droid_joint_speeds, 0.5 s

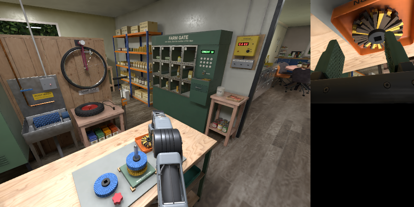R joints 35 46 63 4 58 -18, 580 -345 124, 22 -8 -97, 31 95 0, 62. Torso joints 429. Base. Camera 12 109 691, 71 -57 -40, -62 -78 0

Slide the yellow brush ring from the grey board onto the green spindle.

[0.22, -0.30, 0.57, -0.10, 0.10, -0.67, 0.34, 0.000, 0.000, 0.000, 0.000]
